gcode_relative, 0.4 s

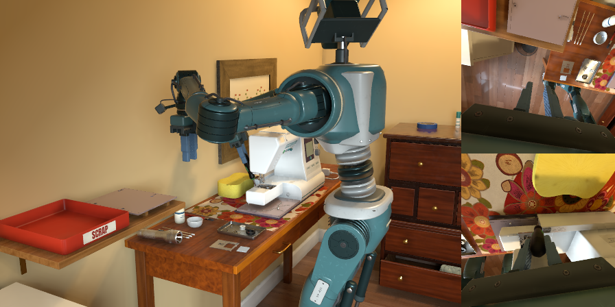R 514 -293 946, -30 -16 -94, 26 -96 9, 25. L 357 328 1098, 0 0 -100, -1 -100 0, 23. Base. Camera -393 1389 1382, 49 -85 -21, -87 -50 -2

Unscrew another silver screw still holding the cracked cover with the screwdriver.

T1 G91 G1 X0.3 Y-1.1 Z0.6 A-9.5 B-11.4 C-41.7 S0.3
